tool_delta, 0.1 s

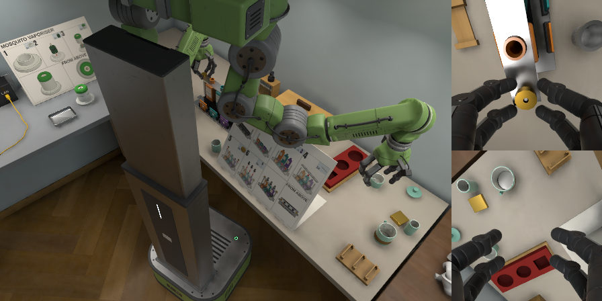R 463 802 599, 0 100 0, -99 0 -10, 56, tips 18 -36 146, 18 36 147, -18 36 147, -18 -36 146. L -108 886 1263, -1 100 0, -88 -1 -47, 22, tips 18 19 147, 18 -19 146, -18 -19 146, -18 19 146. Base. Camera 1039, -1 75 66, 100 1 0

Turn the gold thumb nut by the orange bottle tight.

R500500500500500500501t500500500i500500500m500500500r500499500 L500500499500500445500t500501500i500500500m500500500r500500500 B500500500
